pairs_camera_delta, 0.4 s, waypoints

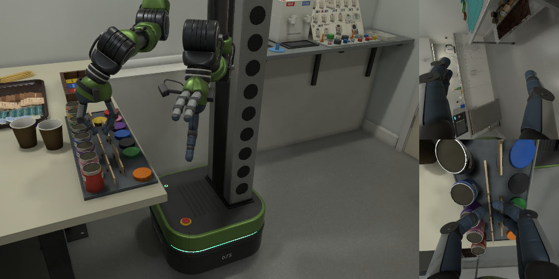R -305 -30 973, -3 86 50, 91 -19 37, 11, tips 0 -15 145, 12 14 147, -12 14 147. L -48 -7 724, -14 83 -54, 4 55 83, 126, tips 0 75 145, 12 -74 147, -12 -74 147. Base. Camera 1306, 3 -87 -50

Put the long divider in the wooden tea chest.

R: position x=+0 y=+46 z=+27 grip=+1 thumb thumb_x=+0 thumb_y=+0 thumb_z=+0 index index_x=+0 index_y=+0 index_z=+0 middle middle_x=+0 middle_y=+0 middle_z=+0 | L: position x=+0 y=+0 z=+0 | base forward=+0 left=+0 turn_left=+0.0
